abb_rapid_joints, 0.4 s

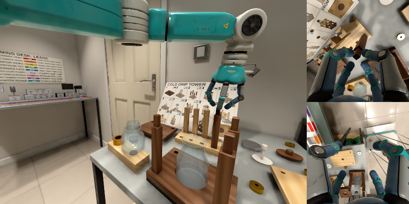R joints 100 94 -59 126 -55 103 116, 312 -320 328, 1 1 -100, -57 82 0, 78, tips 0 -46 123, 45 0 123, 0 46 123, -46 0 123. L joints 104 26 -84 66 -87 89 -30, 564 63 187, 15 13 -98, 0 -99 -13, 24, tips 0 19 123, 19 0 123, 0 -19 123, -19 0 123. Torso joints 349. Base. Head 35 10. Camera 154 53 256, 81 57 -18, 57 -82 0
T_ROB_R: MoveAbsJ [99.7,93.9,-58.5,126.2,-55.3,103.1,115.8], vmax, fine, tool0;
T_ROB_R: g_MoveTo 77.8;
T_ROB_R: Set_thumb [0.0,-45.6,123.0];
T_ROB_R: Set_index [44.8,0.0,122.6];
T_ROB_R: Set_middle [0.0,45.5,123.1];
T_ROB_R: Set_ring [-45.7,0.0,122.8];
T_ROB_L: MoveAbsJ [103.7,26.1,-83.6,66.4,-86.9,88.5,-29.9], vmax, fine, tool0;
T_ROB_L: g_MoveTo 24.2;
T_ROB_L: Set_thumb [0.0,18.8,123.1];
T_ROB_L: Set_index [19.1,0.0,123.4];
T_ROB_L: Set_middle [0.0,-18.8,122.9];
T_ROB_L: Set_ring [-19.0,0.0,123.2];
Set_torso [349.1];
Set_base [0.0,0.0,0.0];
Set_head [35.1,10.1];

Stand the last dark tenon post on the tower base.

T_ROB_R: g_MoveTo 78.3;
T_ROB_R: Set_thumb [0.0,-46.1,122.9];
T_ROB_R: Set_index [45.0,0.0,122.5];
T_ROB_R: Set_middle [0.0,45.9,123.1];
T_ROB_R: Set_ring [-46.0,0.0,122.8];
T_ROB_L: MoveAbsJ [101.8,25.9,-84.4,66.4,-88.2,86.7,-29.8], vmax, fine, tool0;
T_ROB_L: g_MoveTo 24.3;
T_ROB_L: Set_thumb [0.0,18.4,122.4];
T_ROB_L: Set_index [19.8,0.0,123.0];
T_ROB_L: Set_middle [0.0,-18.9,122.4];
T_ROB_L: Set_ring [-19.1,0.0,122.8];
Set_base [0.1,0.0,0.0];
